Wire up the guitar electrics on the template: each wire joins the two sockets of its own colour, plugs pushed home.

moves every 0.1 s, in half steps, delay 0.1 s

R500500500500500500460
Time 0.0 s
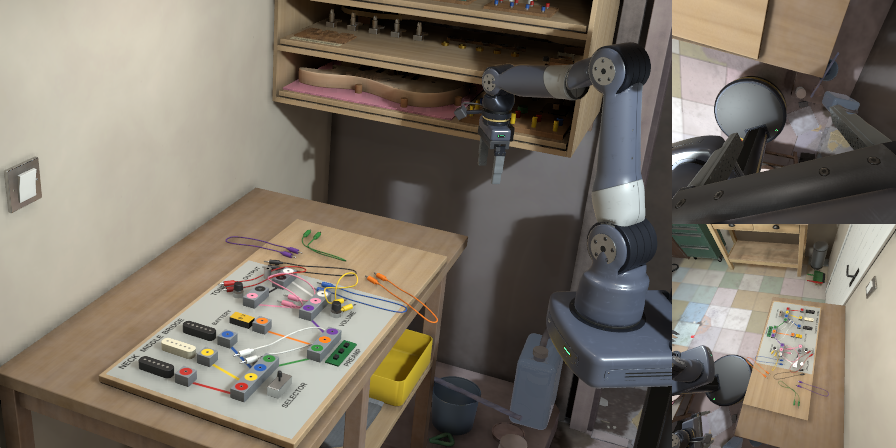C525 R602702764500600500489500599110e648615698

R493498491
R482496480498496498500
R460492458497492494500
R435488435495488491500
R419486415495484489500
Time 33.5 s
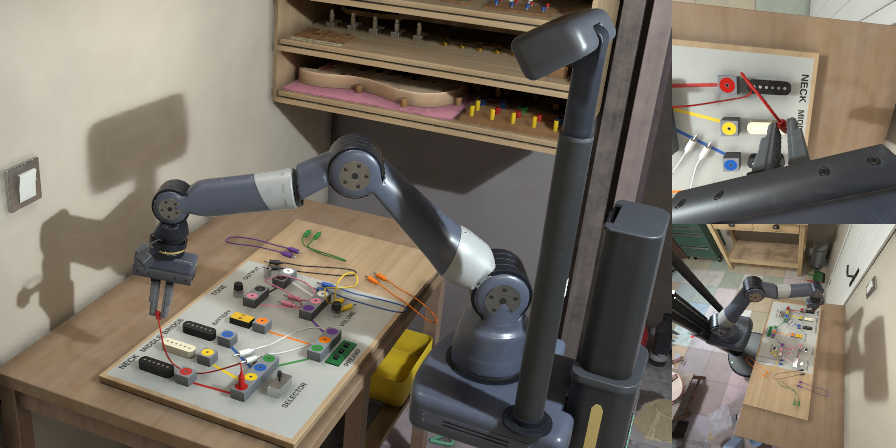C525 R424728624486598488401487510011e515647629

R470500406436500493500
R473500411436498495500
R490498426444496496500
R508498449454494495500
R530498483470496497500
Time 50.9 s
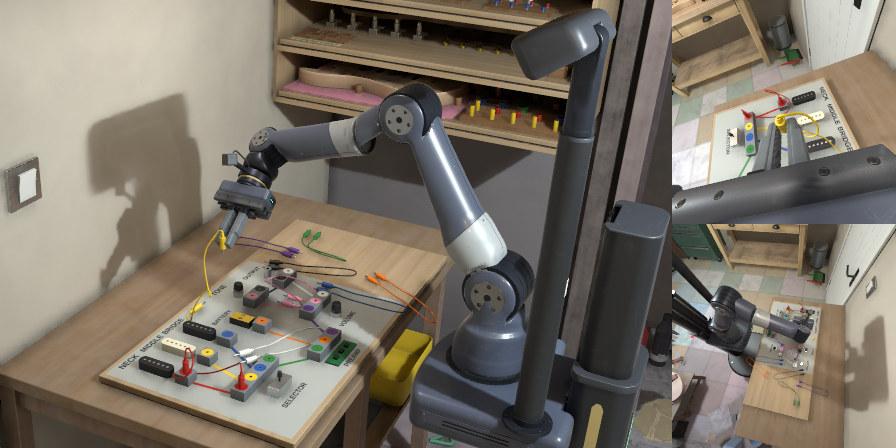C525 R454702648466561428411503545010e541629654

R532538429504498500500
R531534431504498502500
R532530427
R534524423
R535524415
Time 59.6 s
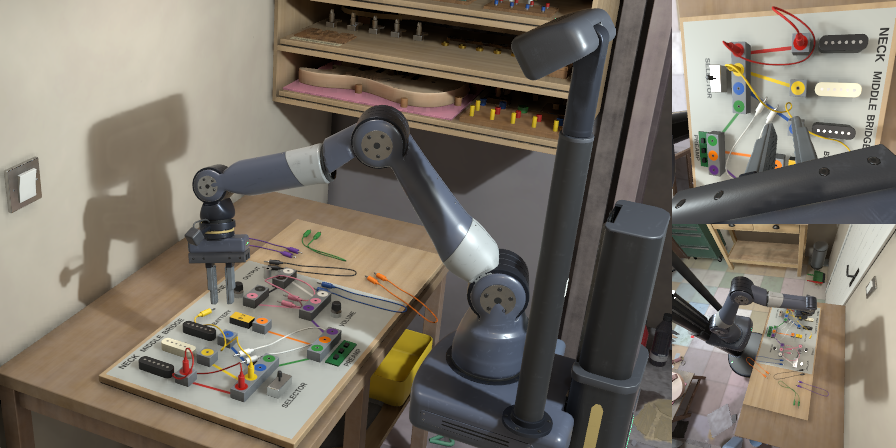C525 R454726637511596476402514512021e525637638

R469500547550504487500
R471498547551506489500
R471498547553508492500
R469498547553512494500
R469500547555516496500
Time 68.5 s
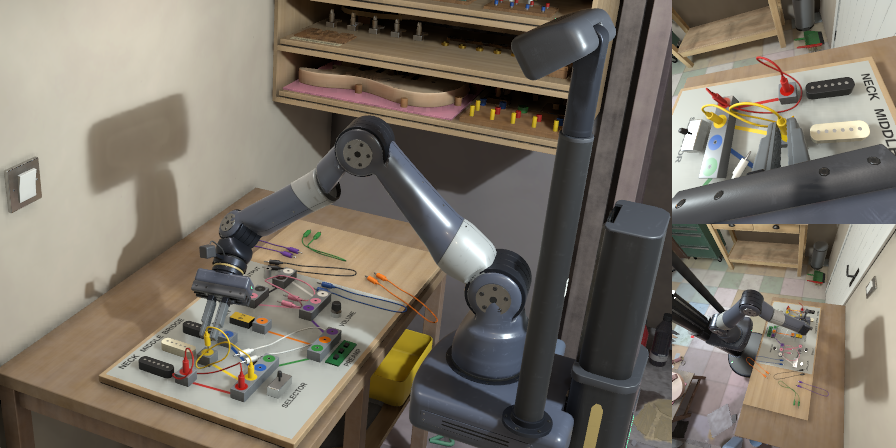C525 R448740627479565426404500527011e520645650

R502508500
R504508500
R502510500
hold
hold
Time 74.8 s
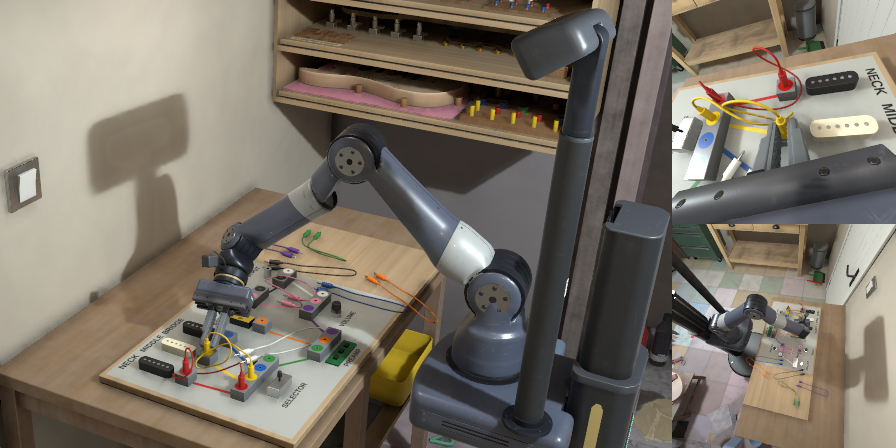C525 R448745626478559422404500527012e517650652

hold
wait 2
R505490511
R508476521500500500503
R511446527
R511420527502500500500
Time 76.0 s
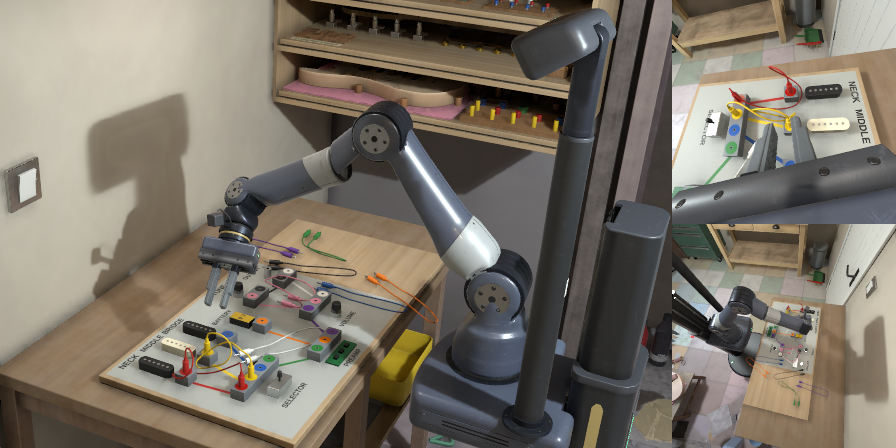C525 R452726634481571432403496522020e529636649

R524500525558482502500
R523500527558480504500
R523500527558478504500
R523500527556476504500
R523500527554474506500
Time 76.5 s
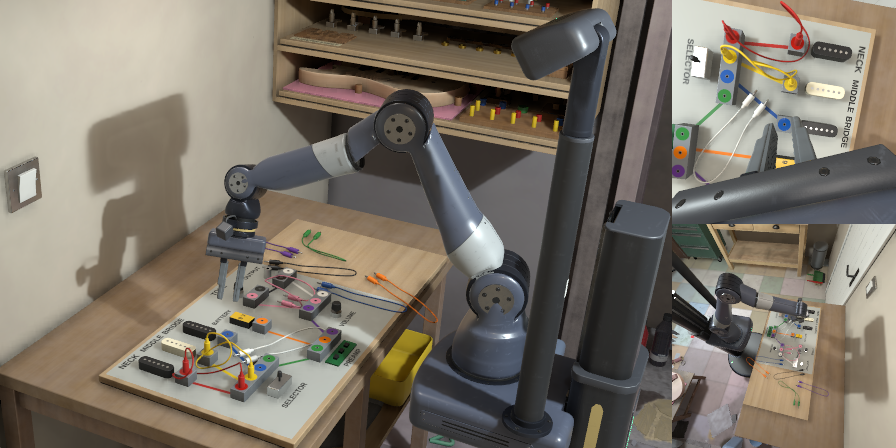C525 R457726641488596475401487498020e537628639

R523498527552474506500
R523498527550472505500
R523498527548470505500
R523498527546468505500
R524498525544466503500
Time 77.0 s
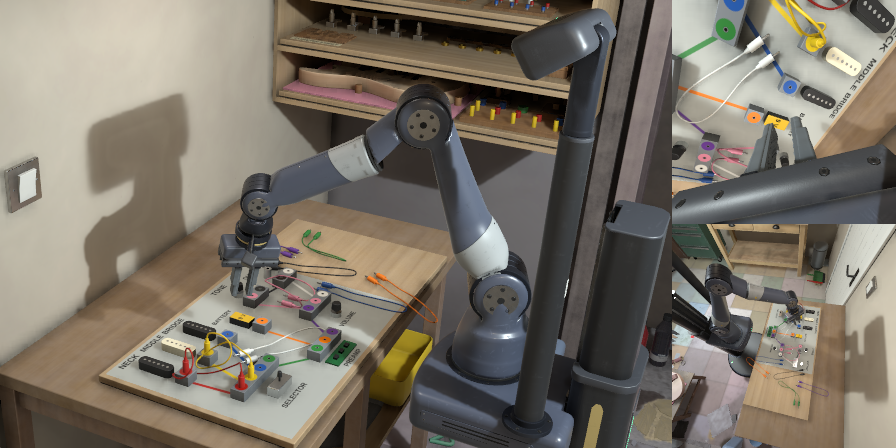C525 R463726648483597519406490466020e545623631

R523498527542466502500
R521498526538466504500
R523498527534464502500
R522498524532464501500
R522498524530464501500
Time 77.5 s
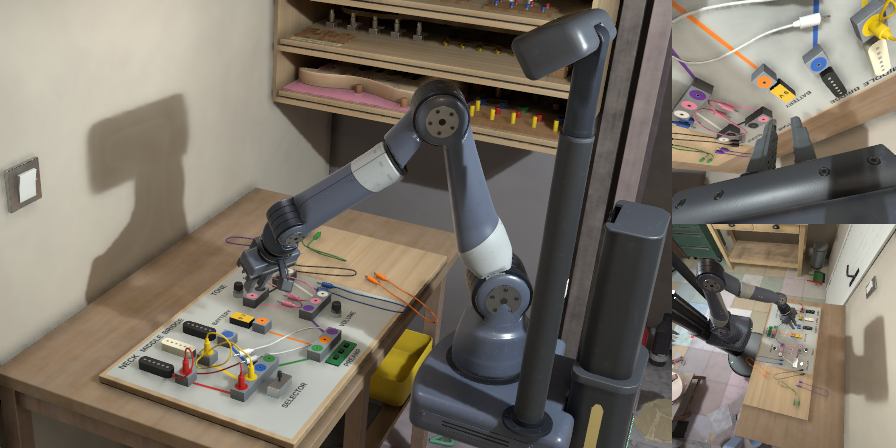C525 R469726654469583545424506436020e551620628

R521498526526462499500
R523498527524464499500
R524498525522466498500
R522498524520466498500
R521498526517468496500
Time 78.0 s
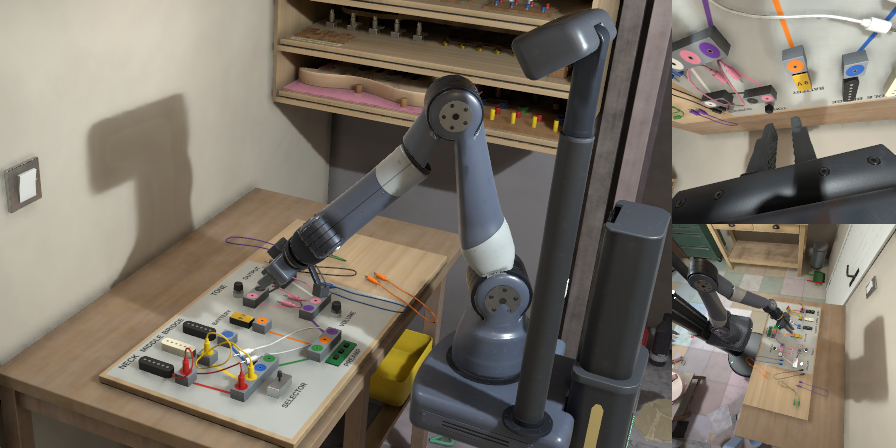C525 R475726661452572550450524417020e557617629

R522498524515470496500
R522500524511472495500
R522500524509476495500
R522498524504482496500
R522500522498488498500
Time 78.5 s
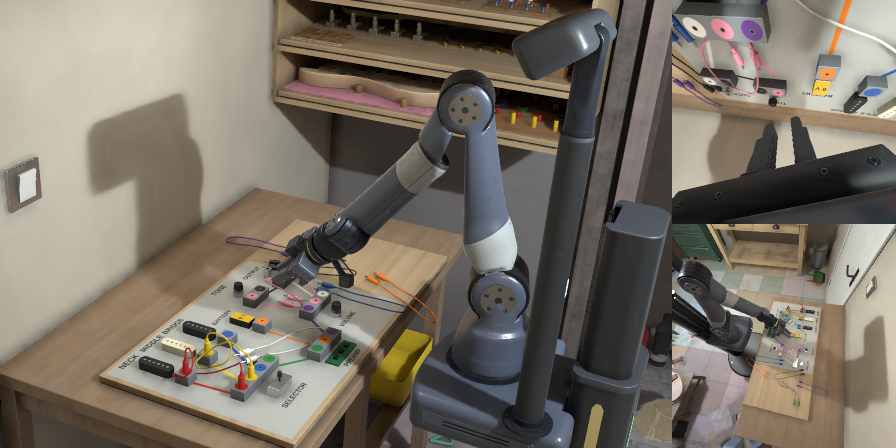C525 R481726667442568544475536410020e562616633

R524500525494494497500
R524500525492498499500
R522500524488504501500
R522500524484508502500
R522498524484510502500
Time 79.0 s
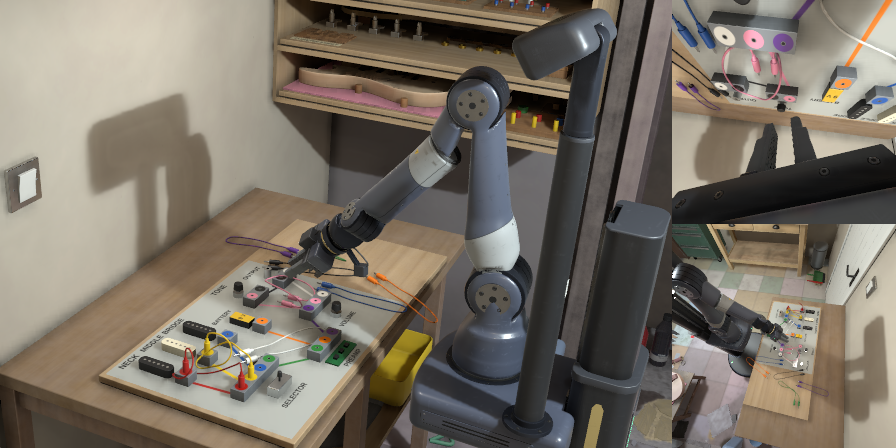C525 R487726674440572536480531407020e568615635

R522500522484512502500
R522500522481512504500
R522500524481512504500
R522500524481512504500
R522500524482512502500
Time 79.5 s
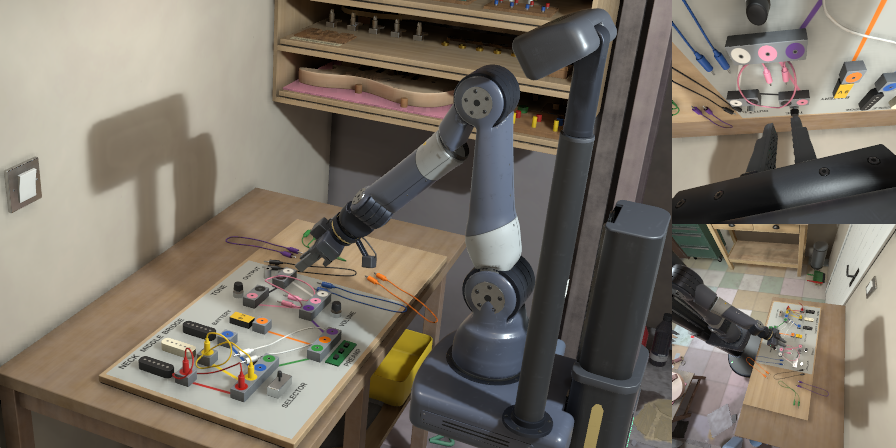C525 R493726680441575530469514406020e572614637

R520504522484510500500
R520512520486510501500
R515522514490508501500
R509526509494504501500
R504518504
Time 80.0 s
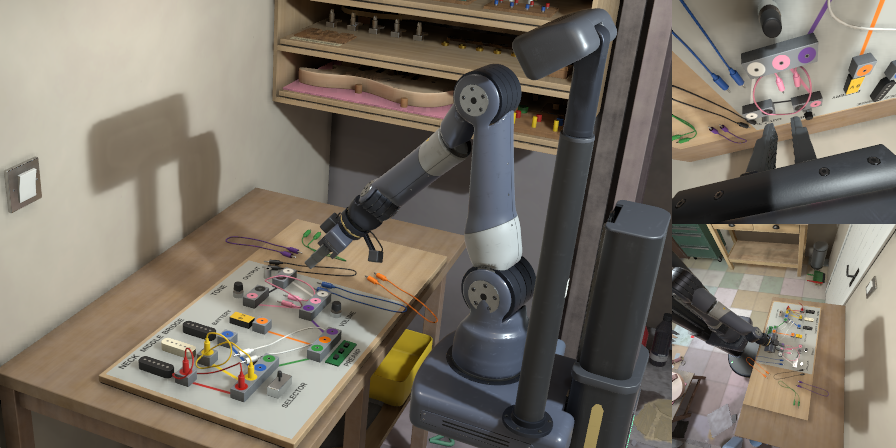C525 R497728686443578525460500408020e571614640

hold
hold
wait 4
R500500500
hold
hold
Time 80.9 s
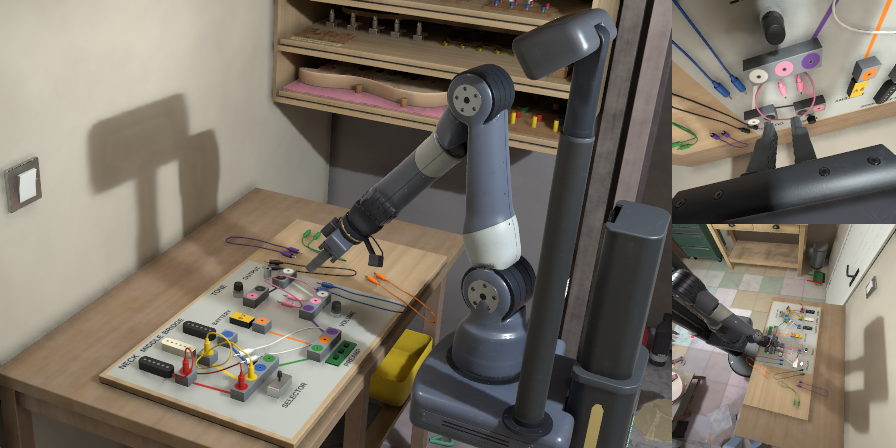C525 R498730686442578524460499408020e570615642

R500516500
R500532500
R502538500
R502536500
R502534500
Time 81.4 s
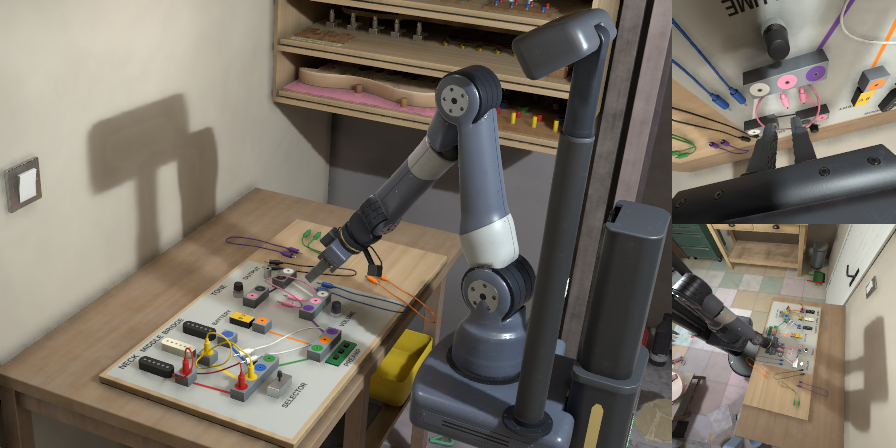C525 R497737686442578524460499409020e565617645

R500530500
R502522500
R502512500
R502504500
R500502500
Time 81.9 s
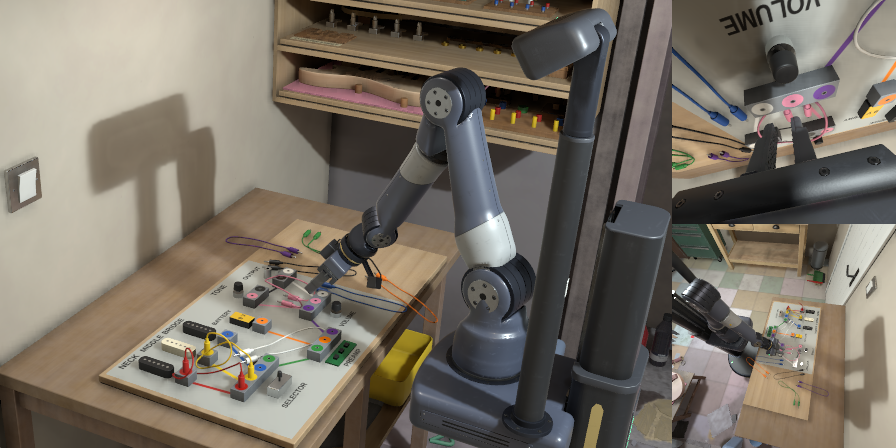C525 R498743686442578525459499409020e559620650

hold
hold
R494500503
R481502504
R469506509
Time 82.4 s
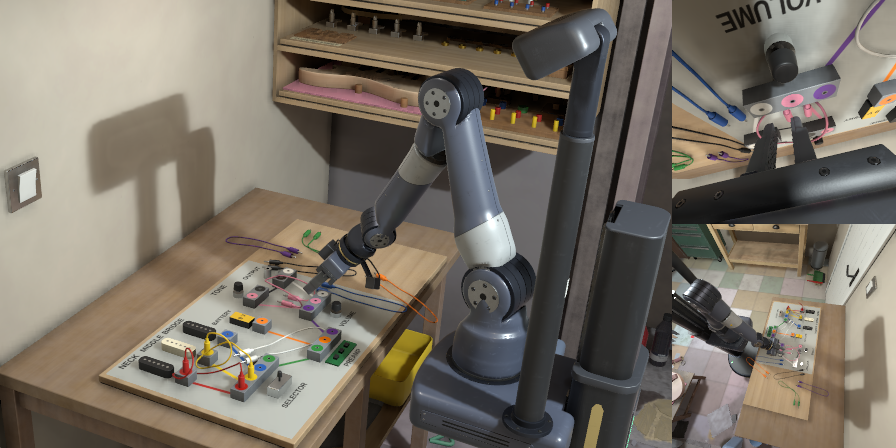C525 R496744687442578525459499409020e558620651

R463508512
R469510509
R481510504
R494512501
R500516502
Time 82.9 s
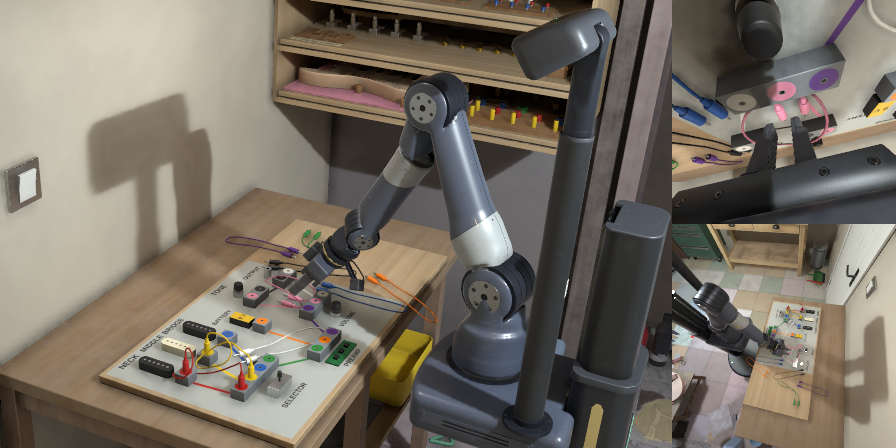C525 R489746689442578525460499409020e552623653

R502520500
R502522500
R502518500
R500510500
hold
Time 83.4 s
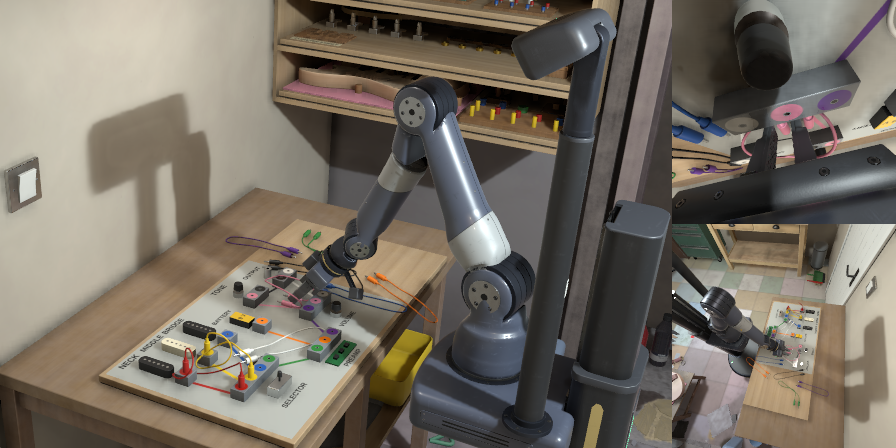C525 R489751689442578525459499409020e547626656

hold
R502502500
R502502500500500498480
hold
hold
hold
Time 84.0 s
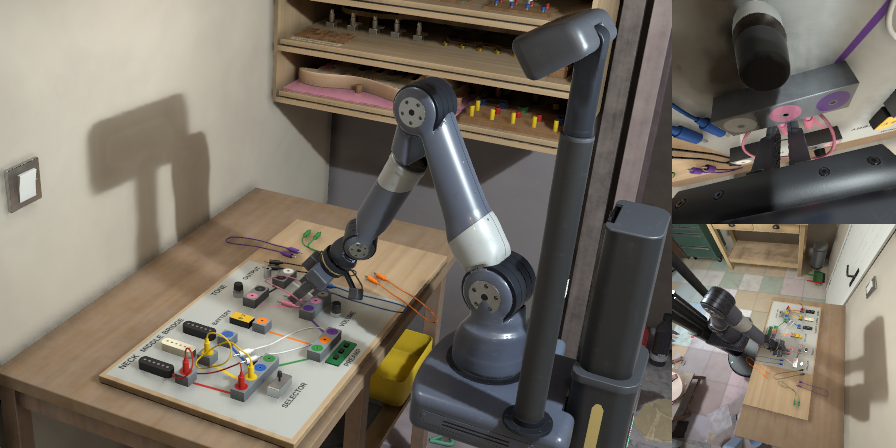C525 R489751689442578525459500409011e547626656

hold
R502502502500500500500
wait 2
R502498502
R502494502
R502482500
R500472500
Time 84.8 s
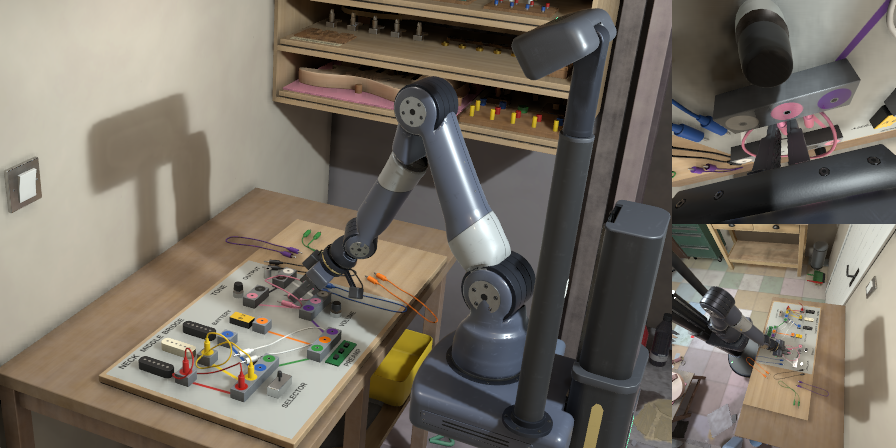C525 R489751689442578525459499409011e548626656

R500468500
R502466500
R502464500
R502464500
R500464500
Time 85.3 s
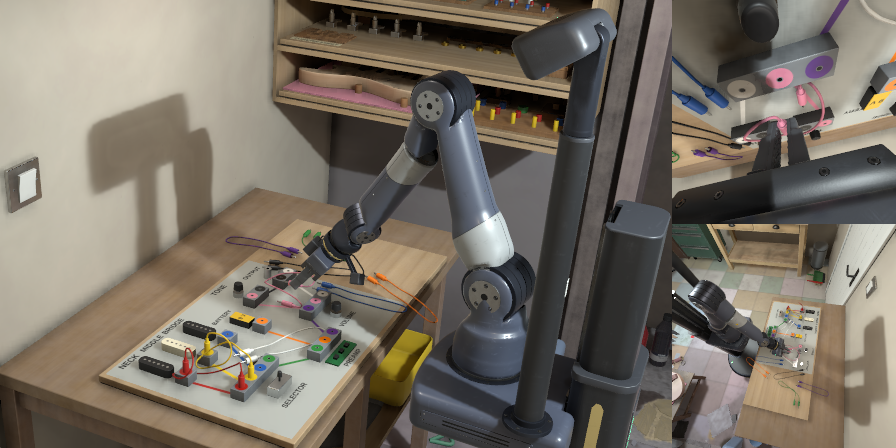C525 R489742689442578525460499408011e554622651

R500464500
R500464500502500500500
R502462500506502501500
R502460500512504501500
R500458500516504502500
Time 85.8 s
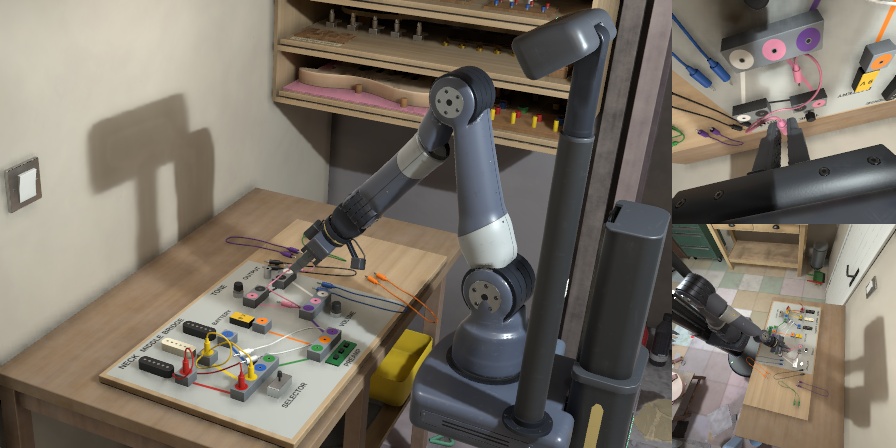C525 R489732689442577528459502409011e562617645

R500458500520504502500
R502458500522506502500
R502456502520508502500
R502456502520510504500
R502458500515512508500
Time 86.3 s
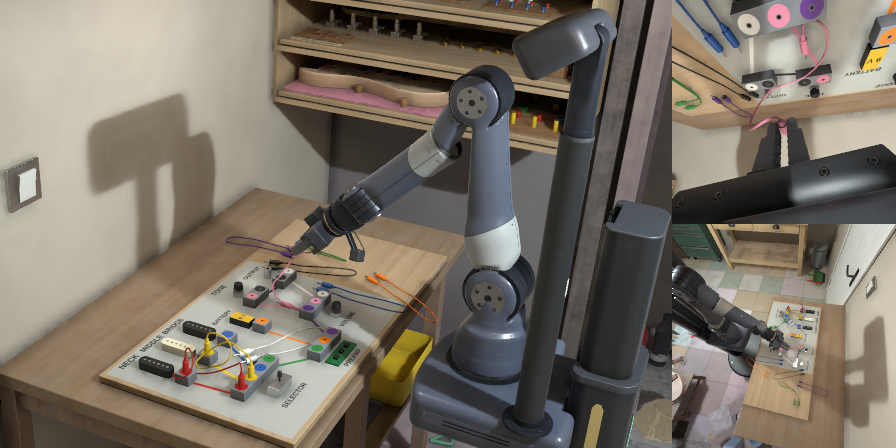C525 R489720689443569545454518413011e569615637

R500456500511516509500
R500458502503524512500
R500458502496532518500
R500456502490538519500
R502456502486540521500
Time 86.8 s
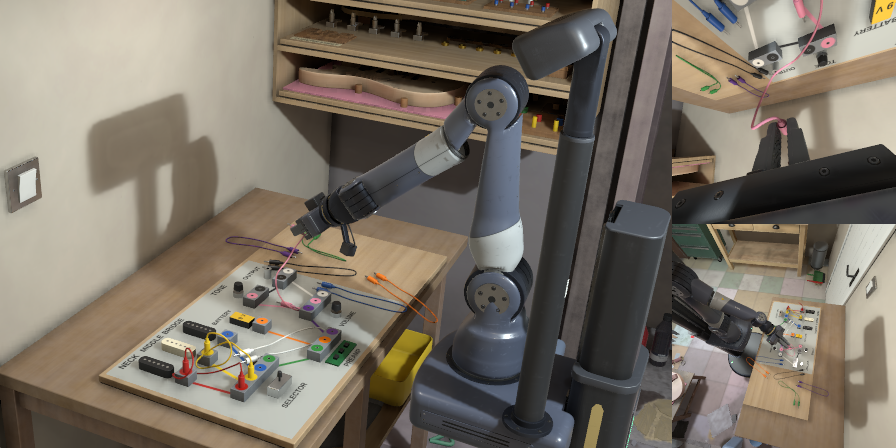C525 R489709689448561560433515427011e575613633

R502458500482540522500
R502458500477542524500
R502458500473544523500
R502458502470544521500
R500458500466544520500
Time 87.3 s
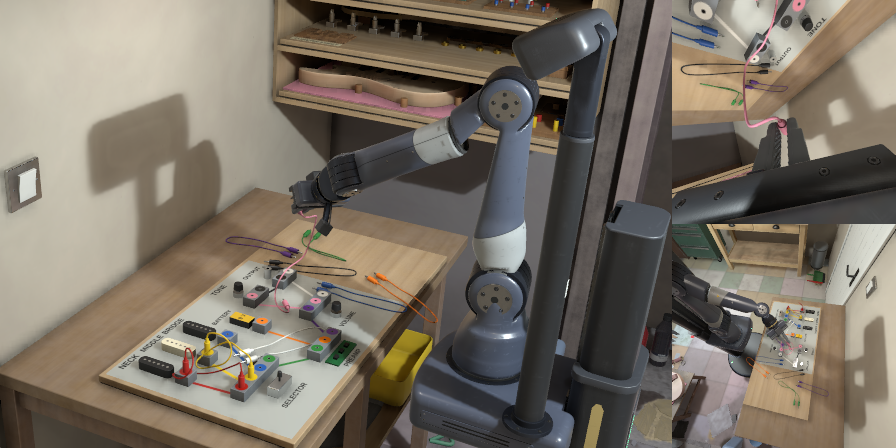C525 R489697689461565565409486460011e580613630

R502458500463542522500
R502458500461542522500
R502458500459542522500
R500460500457540522500
R500458500455536521500
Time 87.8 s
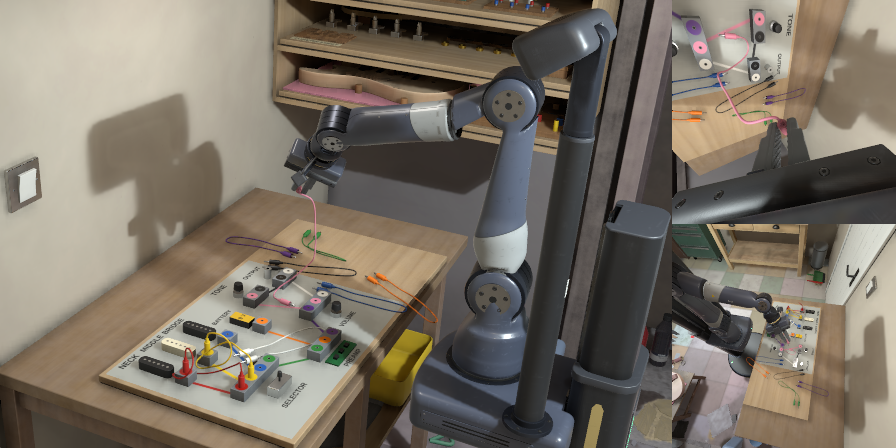C525 R489685689471580552408461509011e582613630

R500458500454534519500
R502458500452532519500
R500460500452528521500
R500458500452524521500
R500458498450522521500
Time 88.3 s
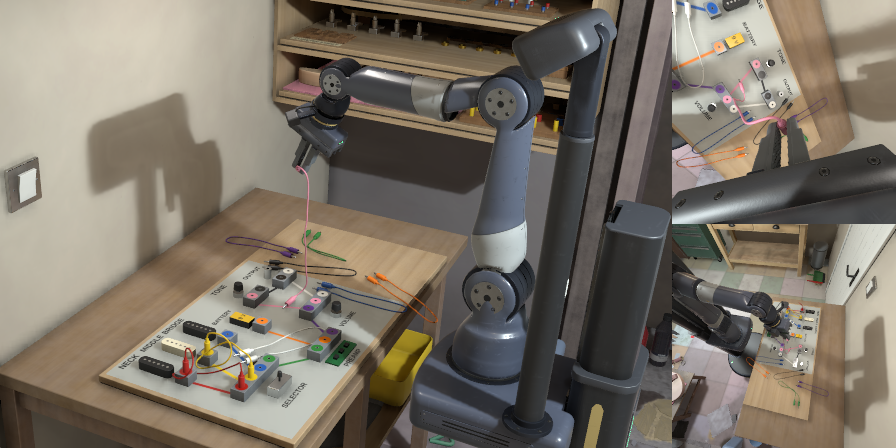C525 R488674689466591522426459554011e581613631

R500456498450518521500
R500456498450514521500
R498458498450512521500
R492458497450508521500
R487456495449502523500
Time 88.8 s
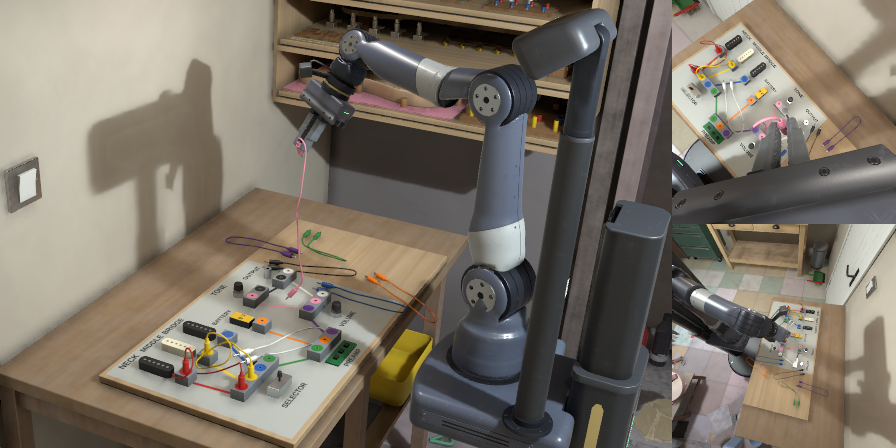C525 R488662689449585485442479579011e578613636

R481460492453498523500
R475464491460498520500
R469474489470496513500
R467484488483496508500
R477494491492498503500
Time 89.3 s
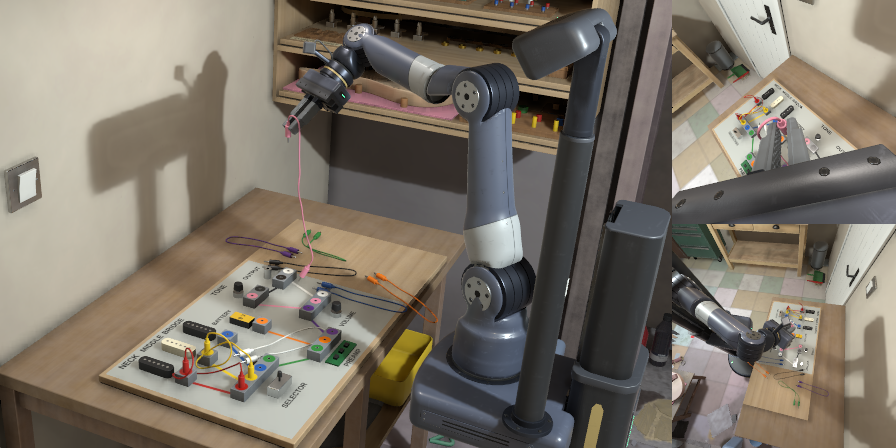C525 R481652687438565456443500582011e572615646

hold
hold
hold
hold
hold
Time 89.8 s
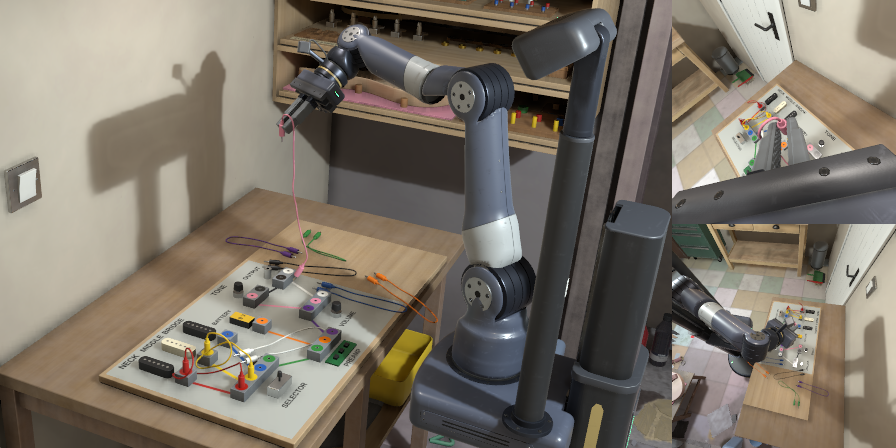C525 R479652686437563455442501582011e570616647

R479498494
R457498487
R442500482
R440500481500500500500
R436500479
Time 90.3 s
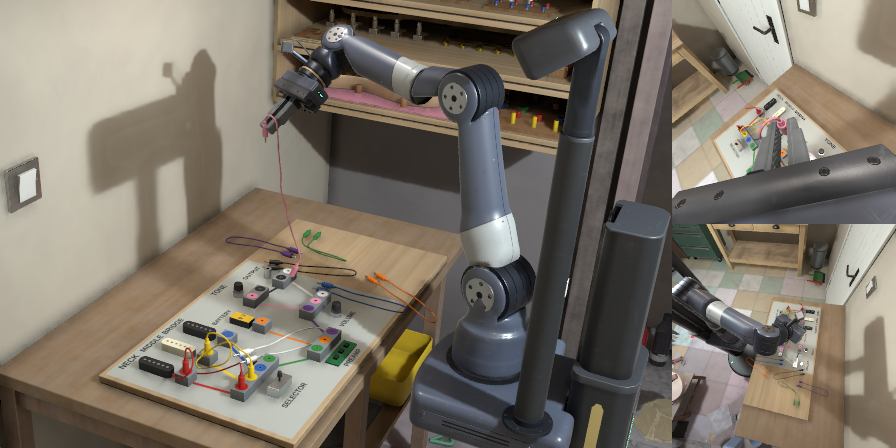C525 R469652683438564454442502582011e566617649

R434498479
R438498479
R444498482
R451498485500502502500
R457498487
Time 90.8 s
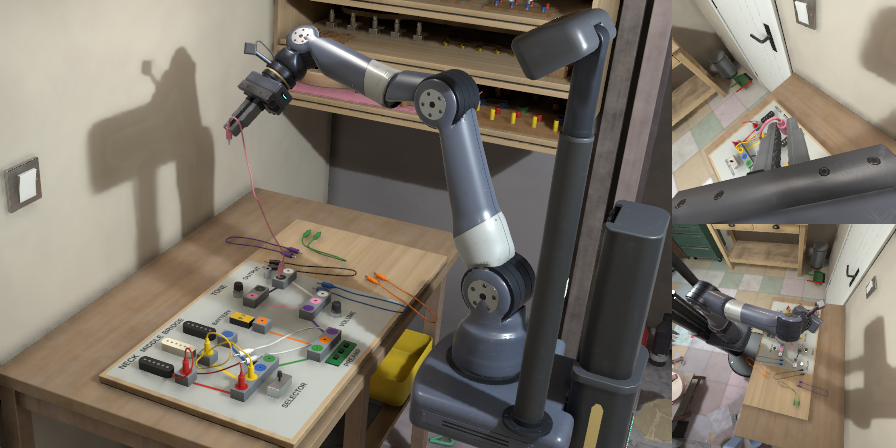C525 R452652677438564455442502582011e556621652

R465498488500502502500
R469500489
R477498491500502502500
R483498494
R488498497500500502500
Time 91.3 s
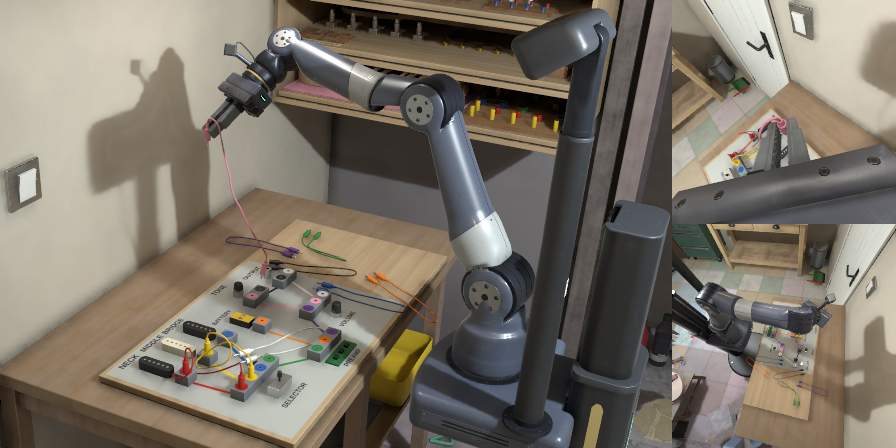C525 R442652675436563456443501582011e550624653

R494498497
hold
hold
hold
hold
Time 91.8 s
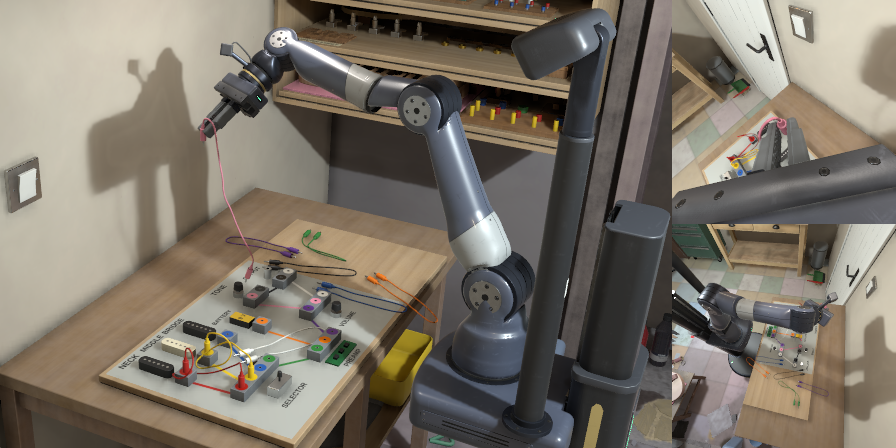C525 R441652674436563455443501582011e549625653

hold
R504498500
hold
R504498500
hold
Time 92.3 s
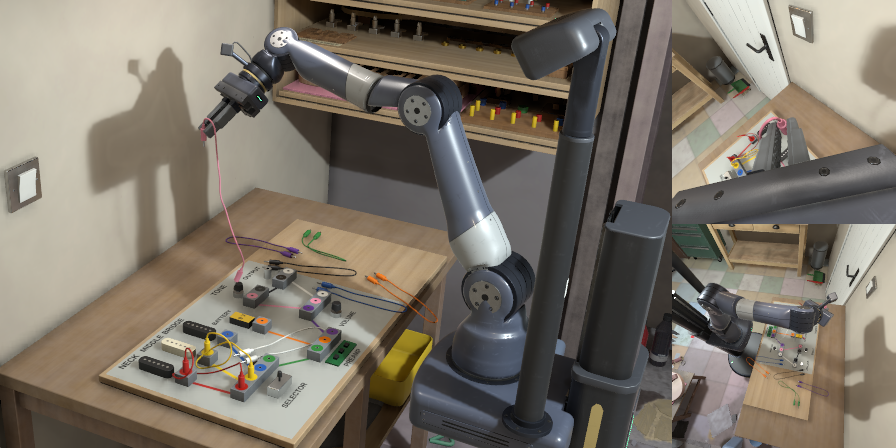C525 R441652674436563455443501582011e549624653

hold
hold
hold
hold
hold
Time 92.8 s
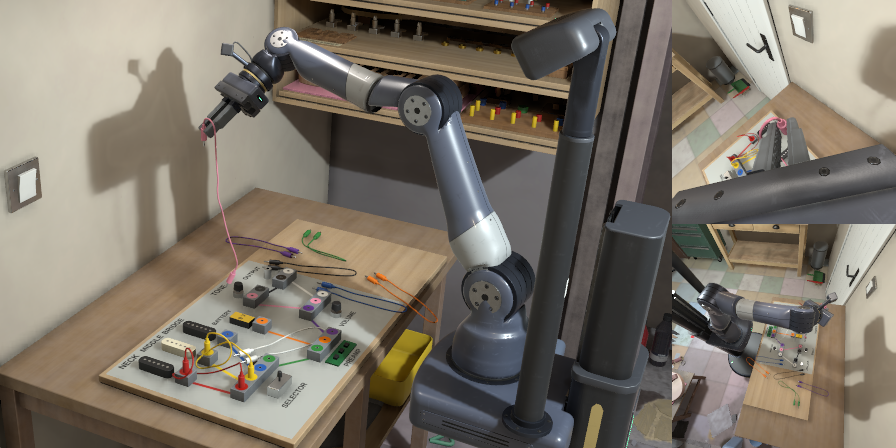C525 R441652674436563455443501582011e549624653

hold
hold
hold
hold
hold
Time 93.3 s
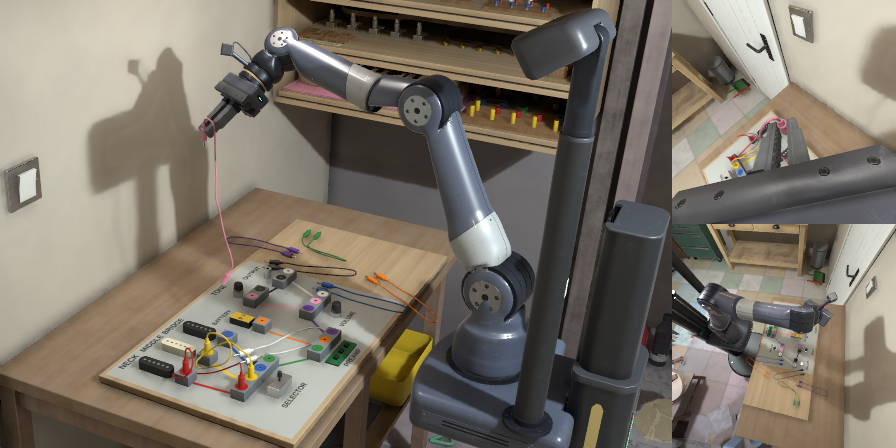C525 R441652674436563455443501582011e549624653

hold
hold
hold
hold
hold
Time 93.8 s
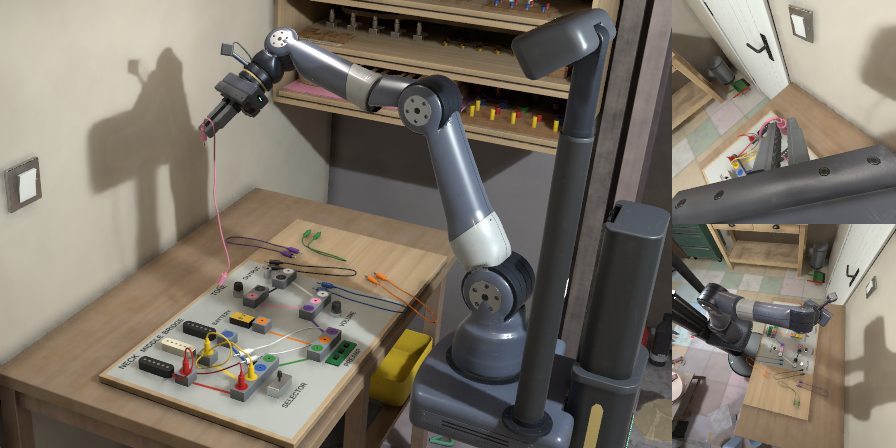C525 R441652674436563455443501582011e549624653

hold
hold
hold
hold
hold
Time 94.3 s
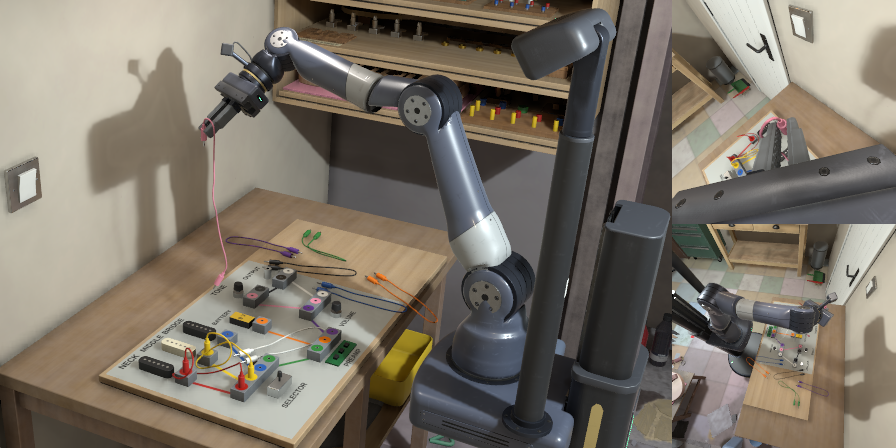C525 R441652674436563455443501582011e549624653

hold
hold
hold
hold
hold
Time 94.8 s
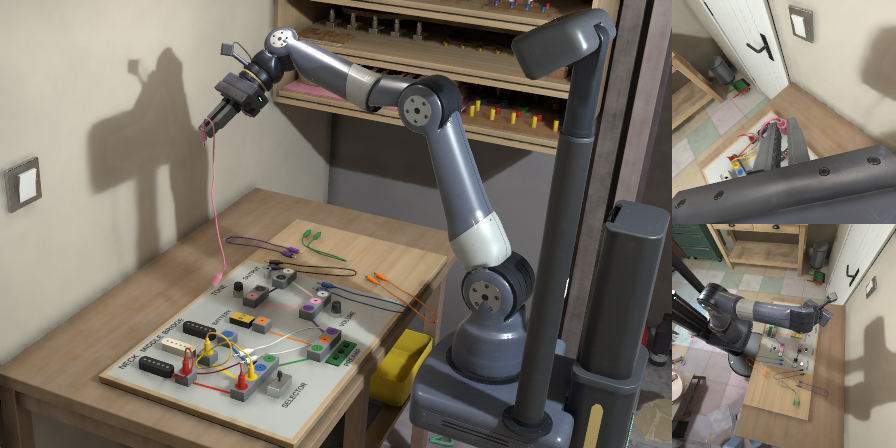C525 R441652674436563455443501582011e549624653

hold
hold
hold
hold
hold
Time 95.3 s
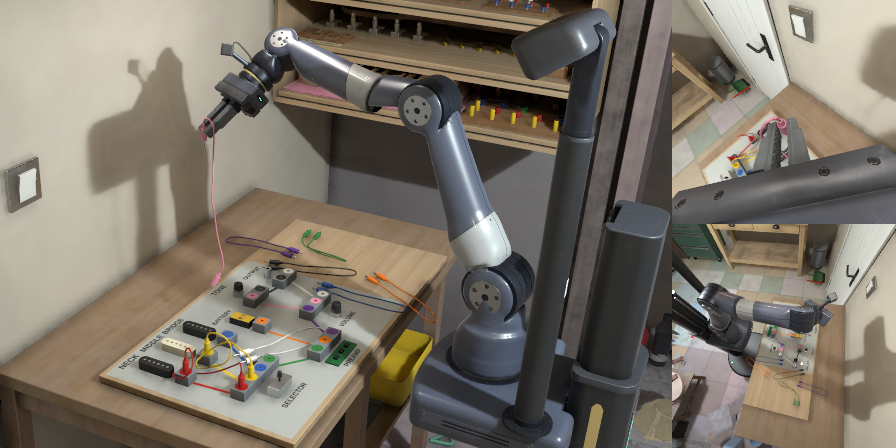C525 R441652674436563455443501582011e549624653

hold
hold
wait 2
R500516502
R500536502
R508560505
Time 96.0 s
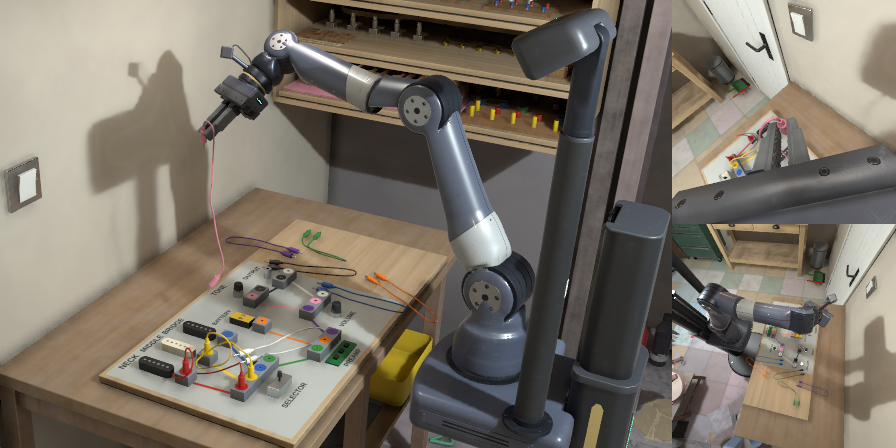C525 R441655674436563455443501582011e549624653

R521574506
R548566507500498498500
R574548508
R589538510
R598536508
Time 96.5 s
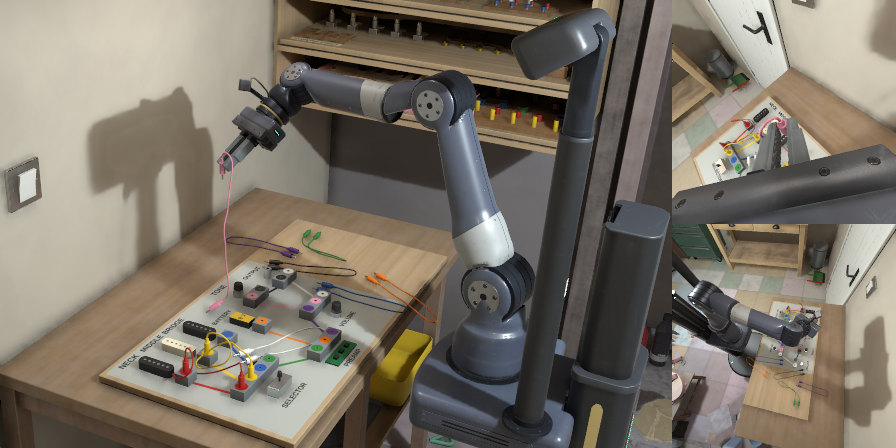C525 R453671677436563455443501582011e555621652

R596536508
R592538508
R578544506500500500500
R566552505
R554568506500500500500
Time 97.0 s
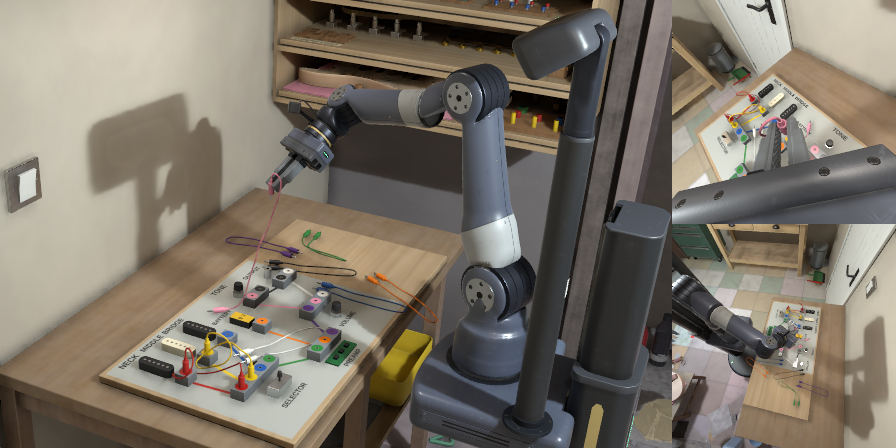C525 R477683679436562455443501582011e568616647

R548582505
R546590505
R546590505502500500500
R546594505
R546592505
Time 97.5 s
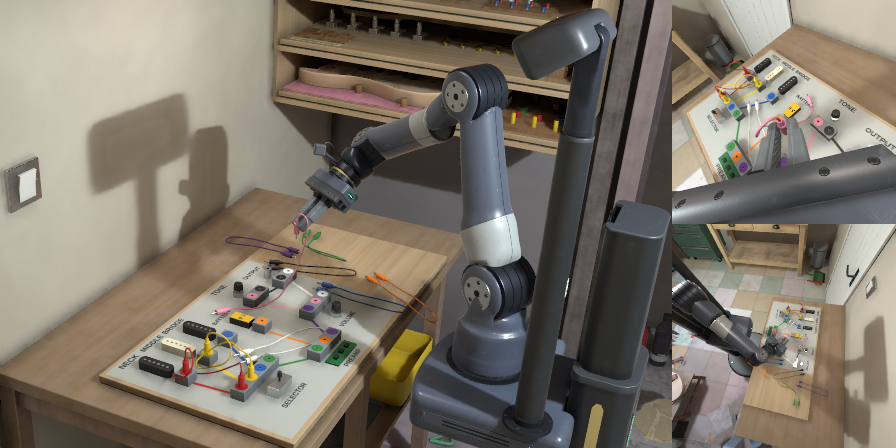C525 R490706680436562456443500582011e569617651

R544590505
R538586502500502498500
R530584501
R518580502
R510562501
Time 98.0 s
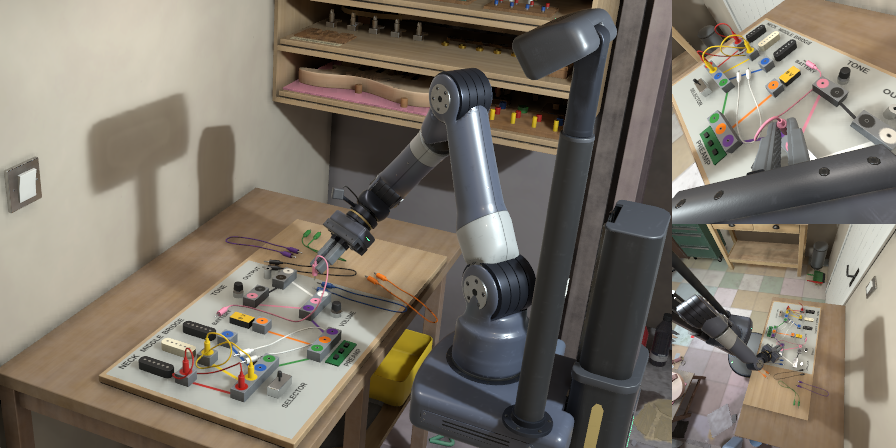C525 R500731681436563456444500583011e564623664

R502536498
R502516498
hold
R500500500
hold
hold
